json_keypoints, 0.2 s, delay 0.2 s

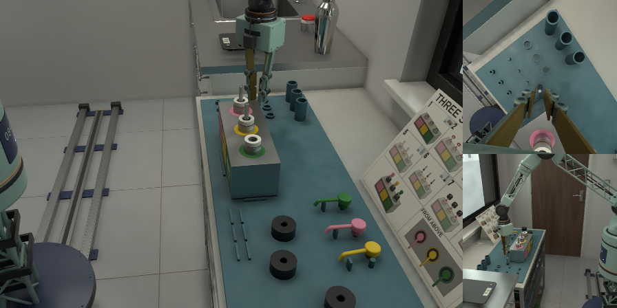R 853 -15 113, -1 0 -100, 57 -82 0, 25. Base. Camera 413 -1088 716, 26 77 -58, 95 -31 0
{"arm": {"points": [854.0, -14.3, 232.8, 840.6, 3.5, 112.8, 866.0, -33.3, 112.9]}, "base": [0.0, 0.0, 0.000]}

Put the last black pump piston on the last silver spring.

{"arm": {"points": [853.0, -14.2, 211.7, 839.8, 3.8, 91.7, 865.2, -33.0, 91.8]}, "base": [0.0, 0.2, 0.000]}
